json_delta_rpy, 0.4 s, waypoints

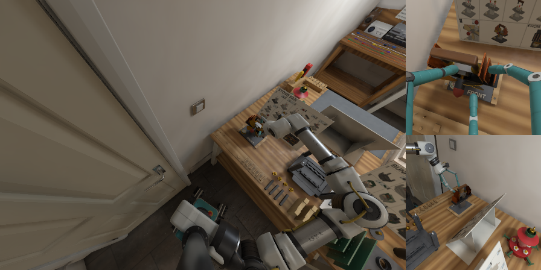R 725 -57 210, 55 12 -83, -45 -79 -42, 60, tips 0 -37 200, 31 19 200, -31 18 199. Base. Camera 108 29 994, 39 26 -88, 54 -84 0

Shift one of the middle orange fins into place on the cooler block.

{"arm": {"position": {"x": 10.2, "y": -31.2, "z": 19.4}, "rotation": {"roll": 14.3, "pitch": 23.4, "yaw": -18.3}, "grip": 0.35, "thumb": {"thumb_x": 0.0, "thumb_y": -0.3, "thumb_z": 0.0}, "index": {"index_x": 0.6, "index_y": 0.3, "index_z": 0.1}, "middle": {"middle_x": -0.4, "middle_y": 0.1, "middle_z": 0.0}}}
